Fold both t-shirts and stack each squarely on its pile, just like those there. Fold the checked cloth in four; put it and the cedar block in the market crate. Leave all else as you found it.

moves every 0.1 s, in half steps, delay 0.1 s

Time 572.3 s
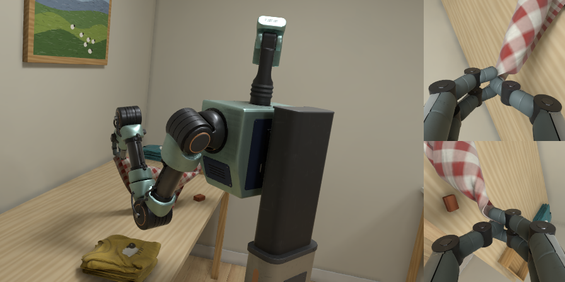C511 R510592684445572542450431552000t500502640i512502645m488502644e594604636 L423592610476571567545569443000t500503642i512495645m488497645e468615537

R476544527496502495500 L475546526492498496500
R471544531497502497500 L470544530496496498500
R471542531497502497500 L473542530497496500500m500515492
R474540529 L474540529497498500500
R474538529499502498500 L474538529
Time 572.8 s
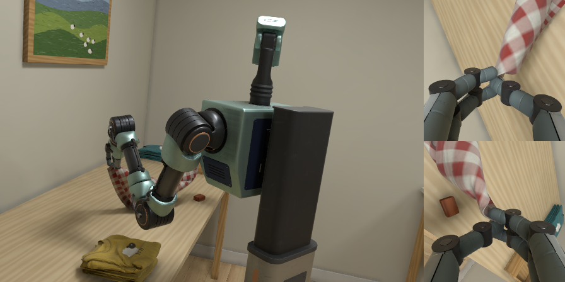C511 R503605693448576540448435556000t500502640i512502645m488502644e581611630 L416605618477575561548564440000t500503642i512495645m488498644e469615539

R473536530 L473536530
R471536531 L471536531501498502500
R473538530 L471536531
R473536530 L473538530
R473534530500500500500 L473536530500500503500
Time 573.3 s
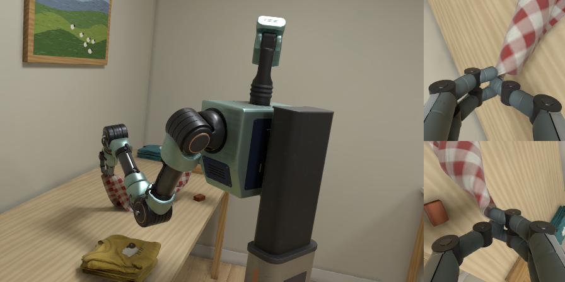C511 R495615701449576540448436556000t500502640i512502645m488502644e572611628 L408616627476575561548564440000t500503642i512495645m488498644e467614540

R472536533 L471536531
R472538533 L471536531
R473538530 L473538530
R473534527 L473536530501498502500
R476532527 L475534526
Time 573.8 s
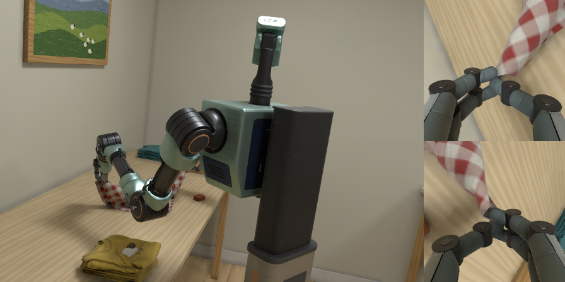C511 R488626710449576539448436556000t500502640i512502645m488502644e565609629 L401626635475575561548564440000t500503642i512495645m488498644e464611543

R477530526 L478530523
R479528522 L479528522
R482522519 L482524519498498501500
R485520517 L484520515
R487516513 L489516514
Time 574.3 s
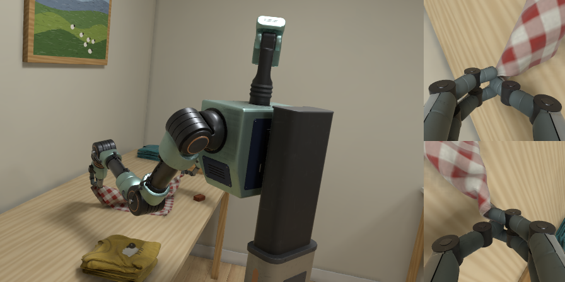C511 R483633716449576540448436556000t500502640i512502645m488502644e560607631 L396633641474576560548564440000t500503642i512495645m488498644e461608546

R490514510 L489512512
R492508509 L494510508
R494506505 L495506504
L497502503
hold
